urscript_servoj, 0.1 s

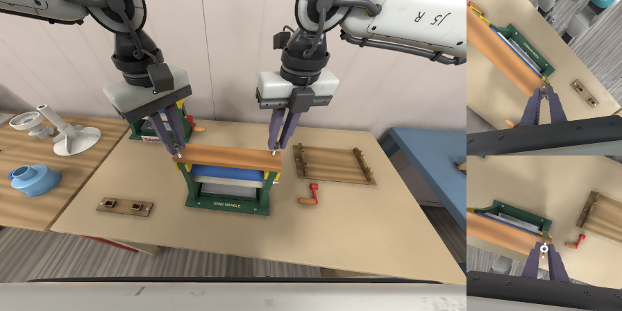R joints 107 32 -90 104 -74 95 -113, 420 -110 264, 1 0 -100, 9 -100 0, 18. L joints 134 32 -122 108 -57 75 109, 409 143 264, 0 0 -100, -74 67 0, 17. Torso joints 344. Base. Camera 146 0 548, 63 0 -77, 0 -100 0
servoj([1.8753, 0.5591, -1.5769, 1.8169, -1.2892, 1.6557, -1.9664]) # right
rq_move(220) # right
servoj([2.3340, 0.5633, -2.1328, 1.8929, -0.9872, 1.3144, 1.9035]) # left
rq_move(220) # left
set_torso([0.344])
set_base([0.000, 0.000, 0.0000])

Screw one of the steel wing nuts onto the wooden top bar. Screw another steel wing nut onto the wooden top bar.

servoj([1.8619, 0.5589, -1.5851, 1.8248, -1.3035, 1.6420, -1.9530]) # right
rq_move(255) # right
servoj([2.3198, 0.5633, -2.1385, 1.9021, -1.0033, 1.2982, 1.9031]) # left
rq_move(255) # left
set_base([0.000, 0.000, 0.0002])
